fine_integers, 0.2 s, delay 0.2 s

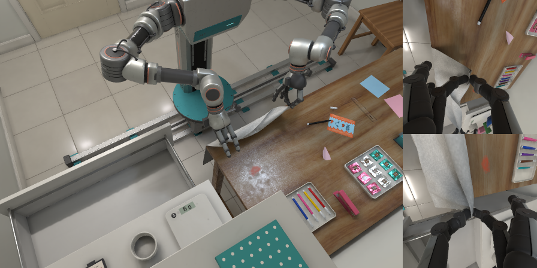R 647 -286 889, 41 0 -91, 91 1 41, 0, tips 0 -7 145, 23 78 145, 0 10 147, -23 88 141. L 642 57 892, 39 -17 -90, 92 9 38, 0, tips 0 7 145, 23 -78 145, 0 -10 146, -23 -78 145. Base. Camera 1056 -612 1857, -43 24 -87, 48 88 1
64707,-28649,88852,19764,20063,4230,0,0,-692,14524,2303,7809,14507,0,968,14698,-2303,8822,14058,64178,5680,89226,18663,19759,2113,0,0,657,14501,2303,-7771,14537,0,-982,14563,-2303,-7761,14508,0,0,0

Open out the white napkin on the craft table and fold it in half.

72709,-28749,83197,19273,19570,4949,0,0,2882,11848,2303,7800,14514,0,-4044,10409,-2303,8840,14055,72352,6072,84065,17648,19145,1490,0,0,-2893,11837,2303,-7764,14542,0,3816,10596,-2303,-7768,14501,1,4,2
